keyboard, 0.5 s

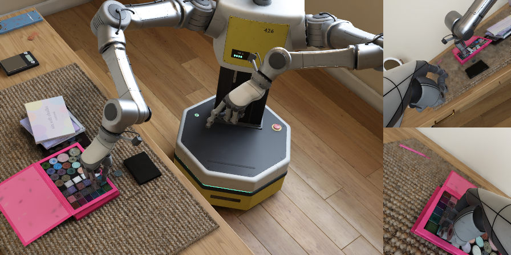R -176 1279 970, 10 99 1, -79 9 -61, 0, tips 17 42 135, 18 60 136, 7 47 75, -11 44 67. L 197 1134 1098, -14 99 -10, 78 17 61, 0, tips 27 -85 102, 31 -119 131, 6 -44 71, -10 -41 63. Camera 1319, 5 73 68, 100 -8 0

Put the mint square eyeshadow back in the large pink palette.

R> d1 f3 w1
